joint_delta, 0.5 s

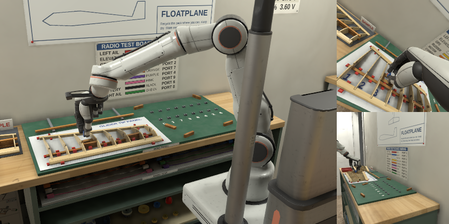R joints -52 12 107 -60 48 69, 511 423 78, 6 3 -100, 100 4 7, 8, tips 22 51 177, 33 81 178, 9 81 178, -14 59 84, -31 57 76. Torso joints 427. Camera -654 720 669, 80 -45 -40, -47 -88 4

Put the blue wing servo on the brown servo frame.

R502500504499495504492t500506498i499497499m500498499r500500500l501500500
